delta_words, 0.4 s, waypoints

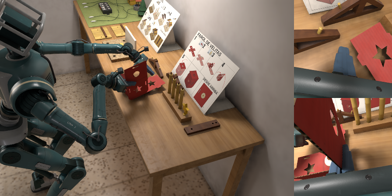R -48 893 1193, 75 42 51, 51 12 -85, 1. L 58 986 1420, 72 66 -21, -27 -2 -96, 0. Base. Camera 1025, 2 64 77, 100 -3 0

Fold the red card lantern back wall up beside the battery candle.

R right 0 tipaway 0 close 1 L right 3 down 10 away 1 ccw 1 B500500500
